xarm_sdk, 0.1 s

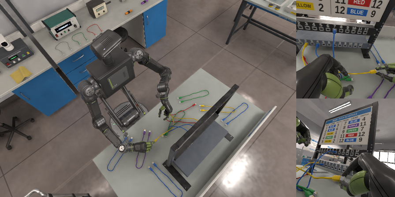R 544 -95 95, 37 82 -45, 54 20 81, 1, tips 15 35 124, 16 57 126, 7 45 63, -10 43 56, -22 42 51. L 474 72 180, 7 -66 -75, -96 -24 11, 14, tips 15 -27 124, 15 -67 126, 7 -43 75, -10 -41 66, -22 -39 60. Base. Camera 809 -284 1322, -40 29 -87, 67 74 -6
right.set_servo_cartesian([544.3, -94.9, 95.0, 118.7, -21.8, 144.4])
right.set_gripper_position(7)
right.move_thumb(15.3, 35.5, 124.1)
right.move_index(15.8, 57.5, 125.6)
right.move_middle(6.6, 45.0, 63.1)
right.move_ring(-10.1, 42.6, 56.2)
right.move_little(-21.7, 41.7, 50.7)
left.set_servo_cartesian([474.0, 72.0, 180.4, 171.4, -40.5, -70.5])
left.set_gripper_position(120)
left.move_thumb(15.0, -26.6, 124.4)
left.move_index(14.8, -66.9, 125.6)
left.move_middle(6.7, -43.4, 74.7)
left.move_ring(-9.6, -40.7, 66.3)
left.move_little(-21.6, -39.4, 59.6)
base.move(0.0, 0.0, 0.0)

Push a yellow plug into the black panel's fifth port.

right.set_servo_cartesian([543.7, -94.1, 95.7, 118.5, -21.5, 144.8])
right.set_gripper_position(0)
right.move_thumb(16.3, 42.7, 122.2)
right.move_index(16.9, 50.3, 123.5)
right.move_middle(6.6, 44.9, 63.8)
right.move_ring(-10.5, 42.1, 57.0)
right.move_little(-21.5, 41.7, 52.1)
left.set_servo_cartesian([489.4, 37.2, 173.7, 160.6, -39.7, -61.5])
left.set_gripper_position(121)
left.move_index(14.6, -67.2, 125.6)
left.move_middle(6.6, -43.3, 74.7)
left.move_ring(-9.6, -40.7, 66.5)
left.move_little(-21.3, -39.5, 59.4)
